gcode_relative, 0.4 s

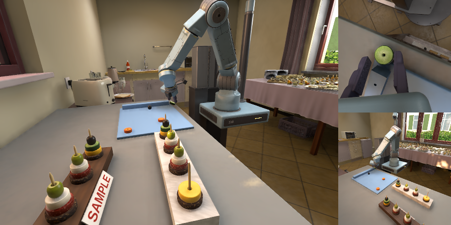R 25 -328 34, -39 31 -87, 83 53 -19, 42. Camera 903 -577 269, -92 22 -32, 24 97 -4

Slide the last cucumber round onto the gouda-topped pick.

G91 G1 X-7.6 Y-0.7 Z-11.2 A0.3 B0.3 C0.0 S41.8
